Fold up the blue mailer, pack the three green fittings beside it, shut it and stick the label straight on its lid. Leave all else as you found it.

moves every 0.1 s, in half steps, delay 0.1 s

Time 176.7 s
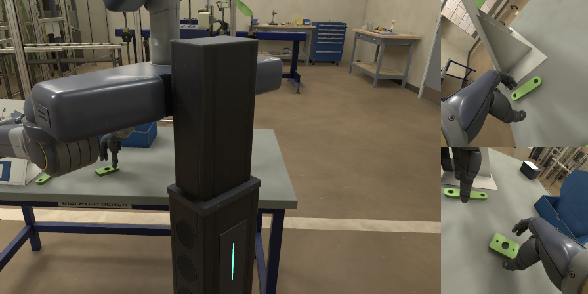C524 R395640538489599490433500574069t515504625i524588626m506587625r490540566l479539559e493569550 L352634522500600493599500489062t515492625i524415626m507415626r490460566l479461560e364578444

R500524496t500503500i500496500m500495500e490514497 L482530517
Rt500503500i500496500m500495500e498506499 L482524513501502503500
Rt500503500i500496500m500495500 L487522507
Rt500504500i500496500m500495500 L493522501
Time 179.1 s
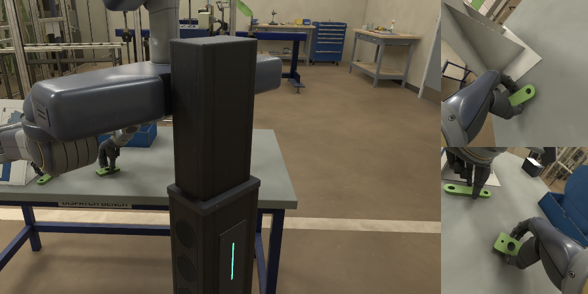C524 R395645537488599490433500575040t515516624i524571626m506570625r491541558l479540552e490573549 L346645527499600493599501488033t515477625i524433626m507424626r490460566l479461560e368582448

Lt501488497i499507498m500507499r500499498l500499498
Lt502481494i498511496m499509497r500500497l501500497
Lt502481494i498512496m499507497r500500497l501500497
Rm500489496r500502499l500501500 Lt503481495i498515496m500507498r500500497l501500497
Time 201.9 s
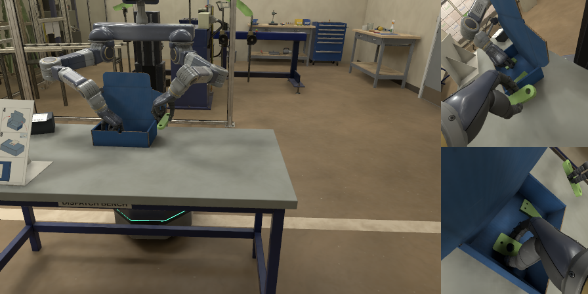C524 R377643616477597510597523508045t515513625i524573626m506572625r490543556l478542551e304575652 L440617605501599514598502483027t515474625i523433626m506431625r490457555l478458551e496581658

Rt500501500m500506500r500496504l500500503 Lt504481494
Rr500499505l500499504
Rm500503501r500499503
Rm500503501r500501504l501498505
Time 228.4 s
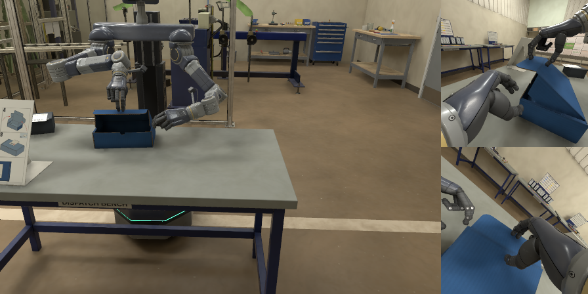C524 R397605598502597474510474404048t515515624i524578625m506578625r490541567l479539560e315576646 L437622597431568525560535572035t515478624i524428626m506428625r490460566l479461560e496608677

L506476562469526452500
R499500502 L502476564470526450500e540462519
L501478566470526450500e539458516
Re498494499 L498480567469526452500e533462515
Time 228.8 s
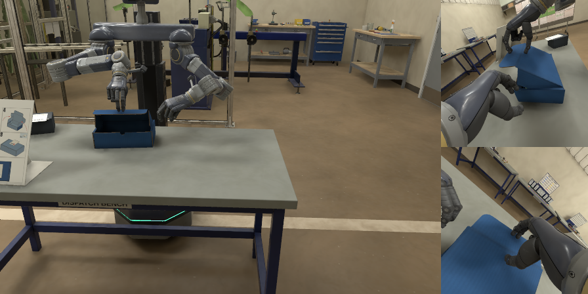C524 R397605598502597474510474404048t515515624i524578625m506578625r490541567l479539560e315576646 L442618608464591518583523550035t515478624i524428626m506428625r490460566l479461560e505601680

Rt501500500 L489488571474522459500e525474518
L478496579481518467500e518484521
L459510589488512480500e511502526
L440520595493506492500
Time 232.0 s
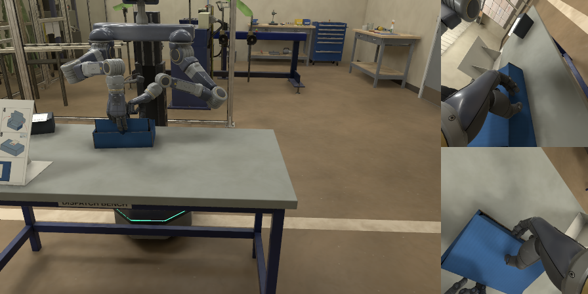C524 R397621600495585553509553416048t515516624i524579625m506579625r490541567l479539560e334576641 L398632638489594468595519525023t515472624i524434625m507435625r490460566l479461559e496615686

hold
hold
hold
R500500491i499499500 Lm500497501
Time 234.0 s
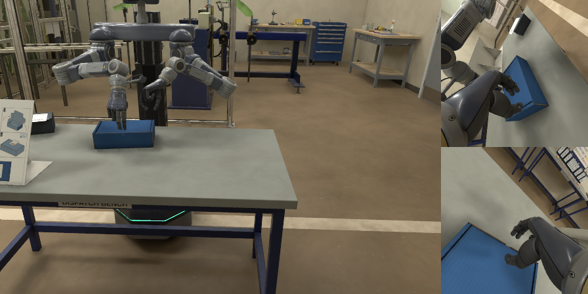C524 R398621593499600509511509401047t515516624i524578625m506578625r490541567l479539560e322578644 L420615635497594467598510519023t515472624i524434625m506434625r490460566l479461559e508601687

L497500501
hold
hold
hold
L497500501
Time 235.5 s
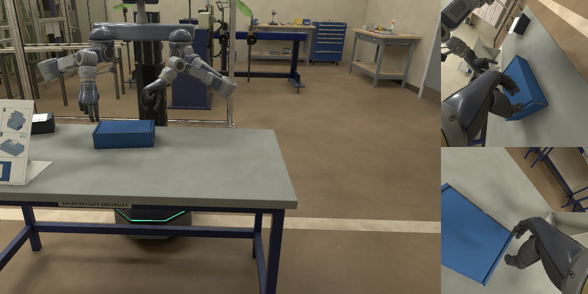C524 R365613600494595530519530407047t515516624i524578625m506578625r490541567l479539560e302576653 L420615634498594467598509519023t515472624i524434625m506434625r490460566l479461559e508601686

R379490524522492505500e453490538
R380500525524492506500e461496536
R380506525524490506500e467494532
R380512525523490508500e469492533
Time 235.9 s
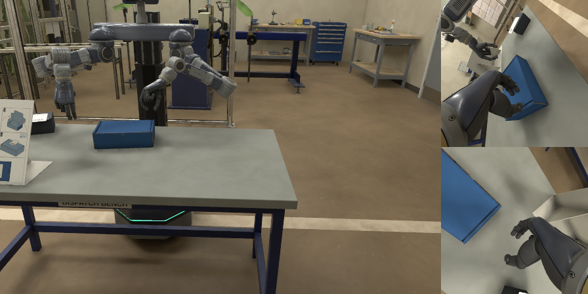C524 R338612605488588545523547415047t515516624i524578625m506578625r490541567l479539560e291574662 L420615634498594467598509519023t515472624i524434625m506434625r490460566l479461559e508601686

R382518526523490508500e475496530
R383522524521492507500e481498524
R383526524520492509500e483492520 L501500503
R385530525522490509500
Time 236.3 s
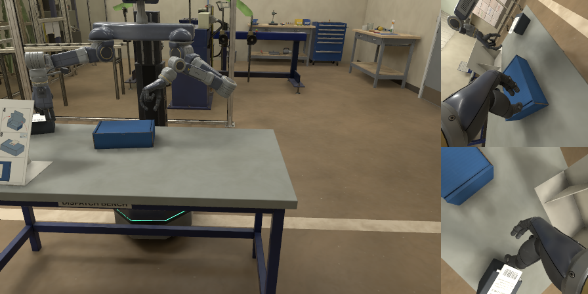C524 R312616611481579558526561425047t515516624i524578625m506578625r490541567l479539560e285573669 L420615634498594467598509519023t515472624i524434625m506434625r490460566l479461559e508601687

R393530522520490509500
R435518515511494506500
R478504507504498502500
hold
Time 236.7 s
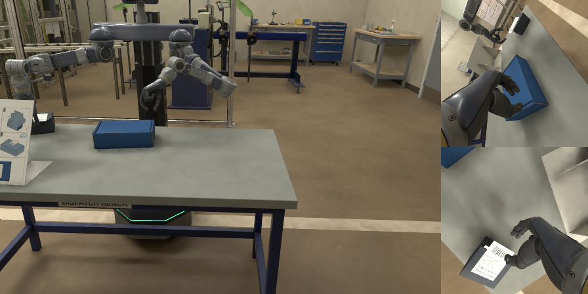C524 R293621615474571566527571435047t515516624i524578625m506578625r490541567l479539560e283573672 L419615634498594467598509519023t515472624i524434625m506434625r490460566l479461559e508601687

hold
R504498502
hold
R498512512t500505500i500495500m500495500
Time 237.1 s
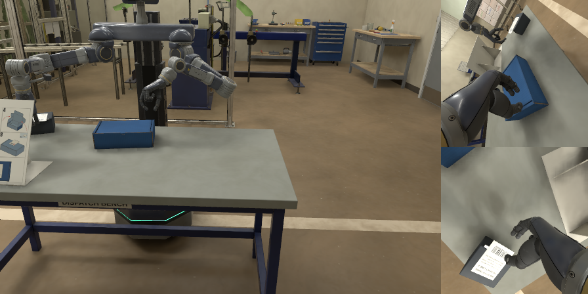C524 R293621615474570566527571435047t515516624i524578625m506578625r490541567l479539560e283573672 L420615634498594467598509519023t515472624i524434625m506434625r490460566l479461559e508601687

R490536531
R484542543t500505500i500495500m500495500
R484528543t500504500i500495500m500495500e480512537
R490510531t500504500i500495500m500495500e486502527
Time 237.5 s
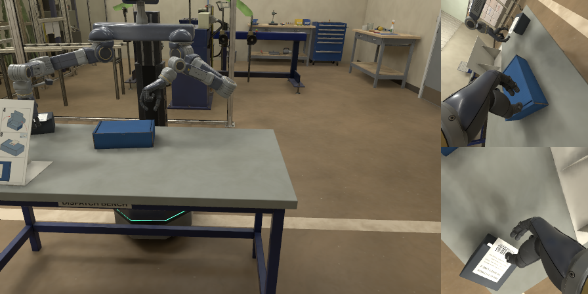C524 R291628621474570566527571435037t515520624i524572625m506573625r490541567l479539560e280577677 L420615634498594467598509519023t515472624i524434625m506434625r490460566l479461559e508601687

R496498516t500504500i500495500m500495500
Rt500504500i500495500m500495500
R501494503t500504500i500495500m500495500
R501494503t500505500i500495500m500495500
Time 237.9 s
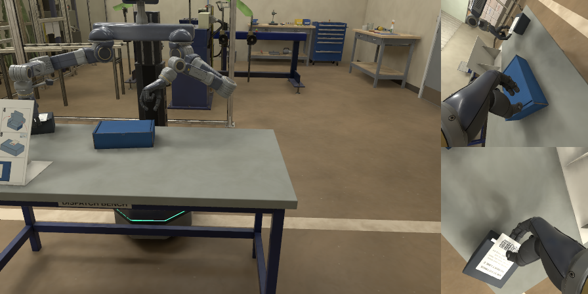C524 R290628624474571566527571435026t515525625i524566625m506566625r490541567l479539560e278577681 L420615634498594467598509519023t515472624i524434625m506434625r490460566l479461559e508601686

R501492503t500505500i500495500m500495500
Rt500505500i500495500m500495500
R501494503t499505500i500495500m500495500
Rt499505500i500495500m500495500
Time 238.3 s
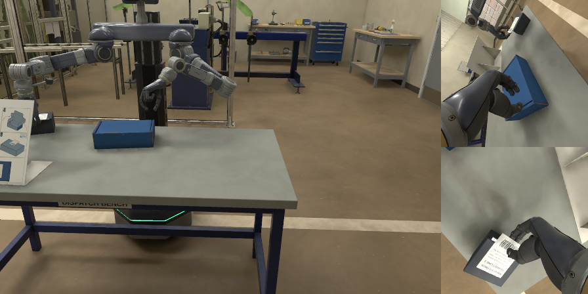C524 R290627624474571566527571435014t516531625i524560625m506560625r490541567l479539560e278577682 L420615634498594467598509519023t515472624i524434625m506434625r490460566l479461559e508601686

R502496501t500505500i500494500m500495500
Rt500505500i500494500m500495500
Rt500505500i500495500m500495500
Rt500505500m500496500
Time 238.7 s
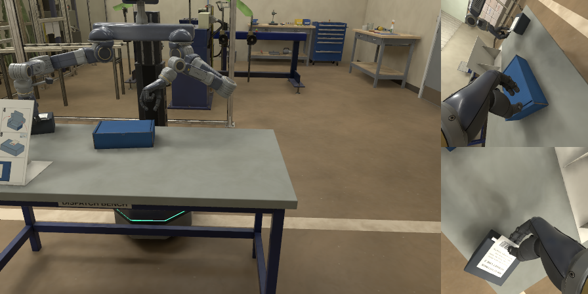C524 R290627624474570566527571435001t515537625i524553626m506554625r490541567l479539560e278577681 L420615634498594467598509519023t515472624i524434625m506434625r490460566l479461559e508601686

hold
Rt501507497i498496498m500497498r500500499l500500499
Rt501513495i497493497m499495497r500500497l500500498
Rt502518493i497490496m499493496l501500497
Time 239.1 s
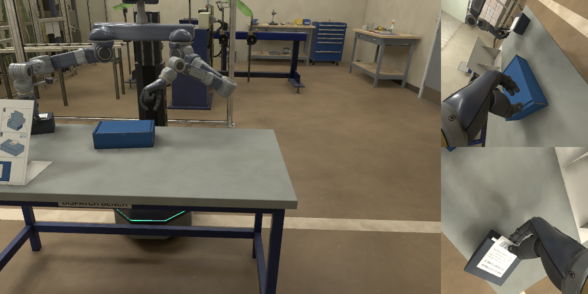C524 R290626624474570566527571435000t515539625i524551626m507552625r490540566l479539559e278577681 L420615634498594467598509519023t515472624i524434625m506434625r490460566l479461559e508601686

Ri498492497m499493496r500500497
Ri498491496r500500497l501500497
Rr500500497
Rr500500497l500500498
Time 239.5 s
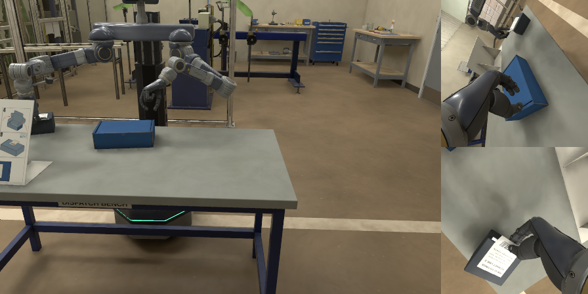C524 R290627624474570566526571435000t515540624i523551625m506551625r490540562l480539556e278577681 L420615634498594467598509519023t515472624i524434625m506434625r490460566l479461559e508601686

R498494504i498492497r500500497l500500498
R498484508
R494466515r500501497l500501498
R493450521e487462516
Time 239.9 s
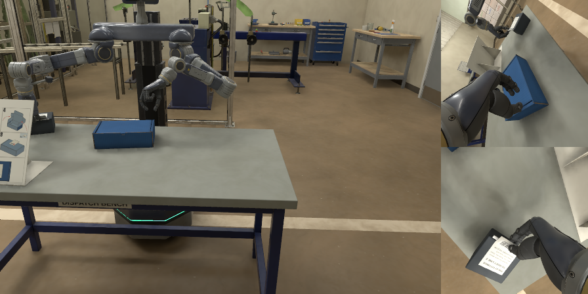C524 R289624625474570566527571435000t515540624i524551625m506551625r491540559l479539553e278576682 L420615634498595467598509519023t515472624i524434625m506434625r490460566l479461559e508601686

R491440525e484438521
R490436527r499501499l500501499e484426521
R490434527e491422522
R492434528e496424520
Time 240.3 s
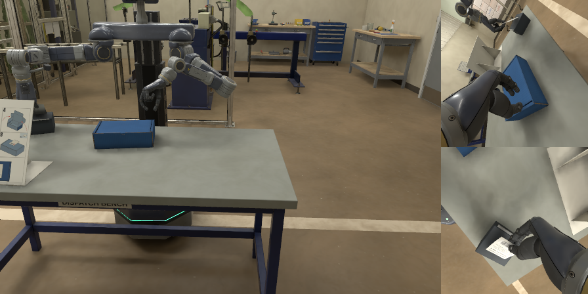C524 R287612630474571566526571434000t515540624i524550625m506551625r490541557l479540552e274565686 L419615634498594467598509519023t515472624i524434625m506434625r490460566l479461559e508601687

R494448520t501516494r500501499l500501499e501438516
R497476510
hold
R502500501
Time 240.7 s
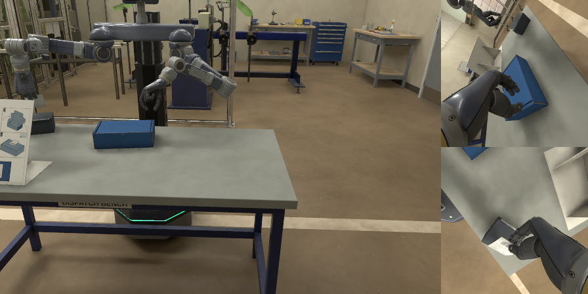C524 R286603633474571566527571435000t515540624i524550625m506551625r490542556l478542551e274552691 L420615634498594467598509519023t515472624i524434625m506434625r490460566l479461559e508601686

hold
hold
hold
R503498504
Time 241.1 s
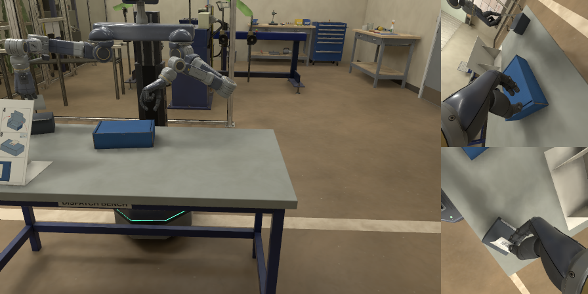C524 R286603633474571566527571435000t515540624i524550625m506551625r490542556l478542551e274552690 L420615634498594467598509519023t515472624i524434625m506434625r490460566l479461559e508601686

hold
hold
hold
R553492490500504500500
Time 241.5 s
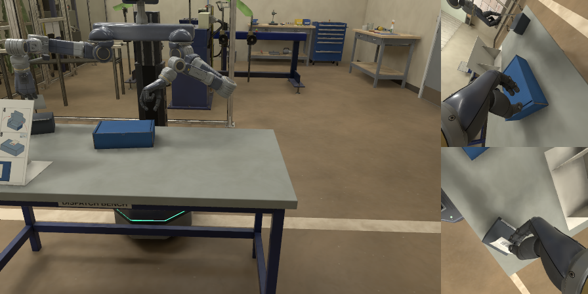C524 R286603633474571566527571435000t515540624i524550625m506551625r490542556l478542551e274552691 L420615634498594467598509519023t515472624i524434625m506434625r490460566l479461559e508601686

R604486478500508500500e521490452
R628484473499508502500e529490436
R627486474499510502500e535490435
R624488475500510500500e542492429
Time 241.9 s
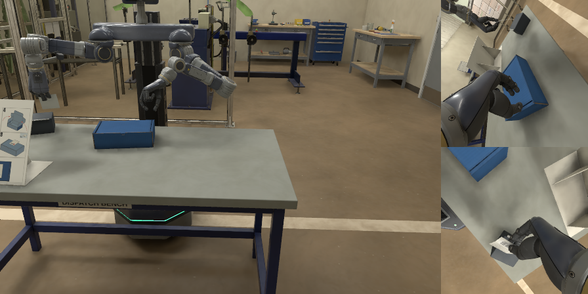C524 R308601628477571567523571433000t515540624i524550625m506551625r490542556l478542551e278551682 L420615634498595467598509519023t515472624i524434625m506434625r490460566l479461559e508601686

R622490474501508498500e547496428
R624492475501508498500e557488426
R624496475500510500500e562480434
R624500475498510499500e571480434
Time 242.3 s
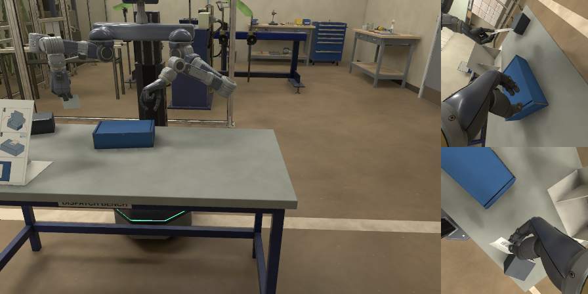C524 R335599623481570569518571432000t515540624i524550625m506551625r490542556l478542551e288549667 L419615634498595467598509519023t515472624i524434625m506434625r490460566l479461559e508601687

R623502473498508499500t500517493m500494497e574494437
R622506474500508500500e584504436
R622510474500510500500e587512442
R622512474498510499500e593512448
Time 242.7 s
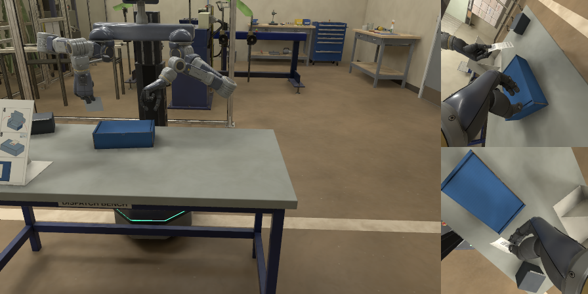C524 R362600617486570570514572431000t514540624i524550625m507551625r490542556l478542551e304547653 L420615634498594467598509519023t515472624i524434625m506434625r490460566l479461559e508601686

R621512476498508499500e599514455
R621514476498508499500e606516461
R611516478498508499500e606516470
R568510486
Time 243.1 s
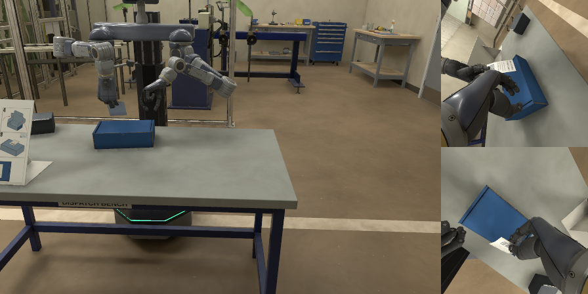C524 R389603611490570571509571430000t514540624i523550625m507551625r490542556l478542551e326550643 L420615634498594467598509519023t515472624i524434625m506434625r490460566l479461559e508601687

R522502498
hold
hold
hold
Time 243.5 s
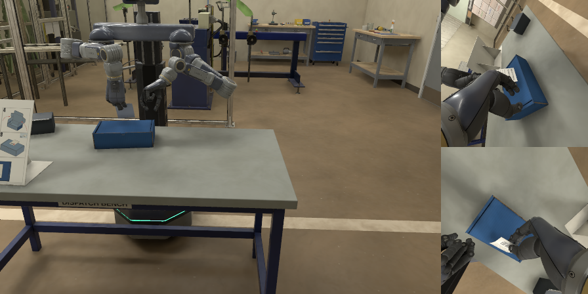C524 R395604610491571570509571430000t514540624i523550625m507551625r490542556l478542551e335551641 L420615634498594467598509519023t515472624i524434625m506434625r490460566l479461559e508601686

hold
R497498501
R496498500
hold
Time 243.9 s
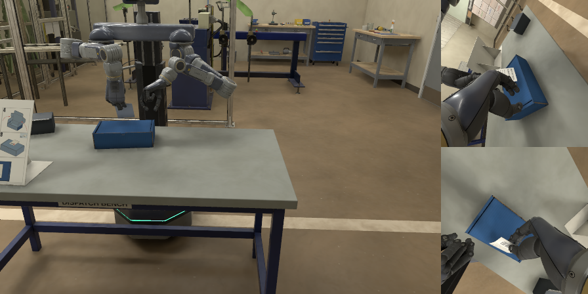C524 R395604609491571570509571430000t514540624i523550625m507551625r490542556l478542551e335551641 L420615634498594467598509519023t515472624i524434625m506434625r490460566l479461559e508601686

hold
hold
R499514502500502500500
R501528498501502503500
R502534492
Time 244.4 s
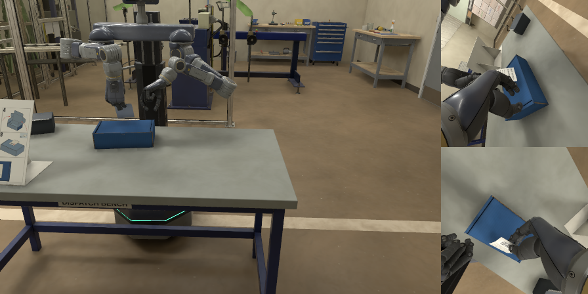C524 R395605609492571570508571430000t514540624i523550625m507551625r490542556l478542551e334551641 L420615634498594467598509519023t515472624i524434625m506434625r490460566l479461559e508601686

R503532486
R500530482
R501530480
R501530480
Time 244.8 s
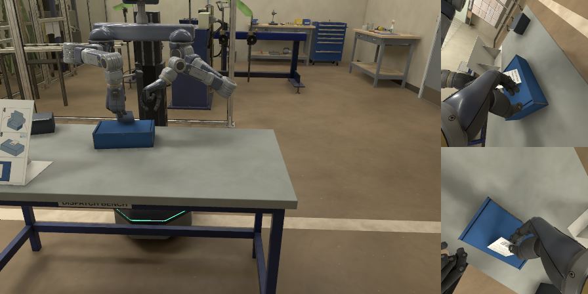C524 R395613606491570571507571430000t514540624i523550625m507551625r490542556l478542551e338556640 L420615634498594467598509519023t515472624i524434625m506434625r490460566l479461559e508601686

R501532485498500499500
R500534487e517516498
R499532488e520516497
R499518493e511508501
